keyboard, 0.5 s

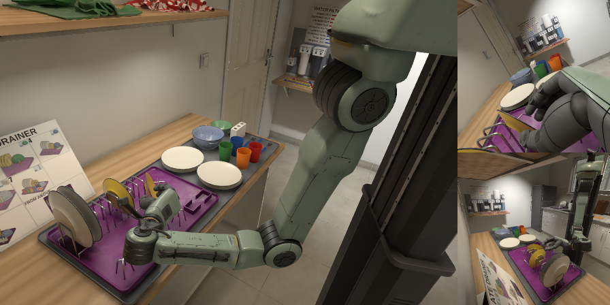R -192 603 696, -53 43 73, 77 -13 63, 26, tips 20 34 149, 30 78 150, 8 79 150, -13 48 80. Base. Camera 726, 5 52 85, 100 -9 0

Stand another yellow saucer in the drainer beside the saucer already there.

> a9 f14 w19
